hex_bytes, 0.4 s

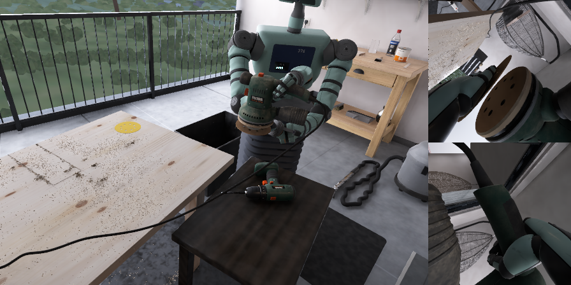R 214 298 818, -71 45 -54, -4 -79 -61, 0, tips 15 31 101, 17 39 102, 5 35 99. L 183 395 890, -38 -90 -20, 82 -43 37, 25, tips 46 -87 63, 23 -121 81, 3 -129 86. Camera 1434, 4 51 86, 100 -7 0

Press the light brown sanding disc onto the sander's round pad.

800800800800800800FFF80080080080080080080080080081285D8AF8367F9806B19800800800800800800800800800
